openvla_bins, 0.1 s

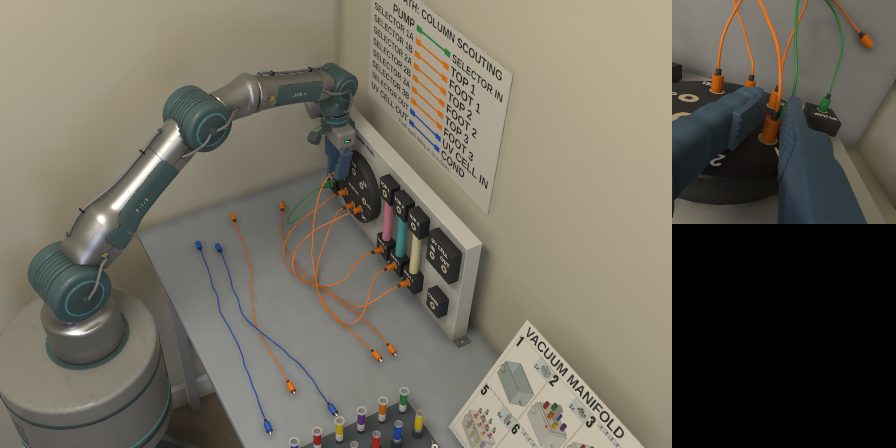R -2 -137 1984, -1 73 68, -47 -60 65, 19. Base. Camera 1451, 0 -73 -69

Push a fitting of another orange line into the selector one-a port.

124 127 125 128 128 128 52 128 128 128
